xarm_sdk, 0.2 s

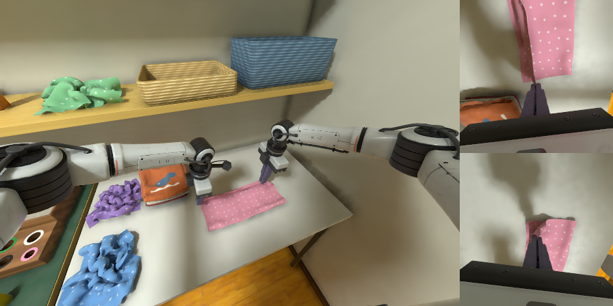R 555 -252 851, 5 10 -99, -99 -15 -6, 2. L 509 29 848, 5 14 -99, -99 -14 -7, 2. Base. Head -12 40. Camera 153 -18 1377, 75 -16 -64, -21 -98 0
right.set_servo_cartesian([555.3, -252.2, 851.1, -176.4, 5.4, -80.8])
right.set_gripper_position(16)
left.set_servo_cartesian([508.8, 29.3, 848.0, -176.1, 7.8, -81.4])
left.set_gripper_position(12)
base.move(0.0, 0.0, 0.0)
head.move(-11.9, 40.1)

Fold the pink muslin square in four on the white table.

right.set_servo_cartesian([569.9, -252.0, 837.1, -177.7, 4.8, -81.4])
right.set_gripper_position(6)
left.set_servo_cartesian([522.0, 32.6, 834.0, -177.0, 8.1, -81.6])
left.set_gripper_position(27)
base.move(0.1, 0.0, 0.0)
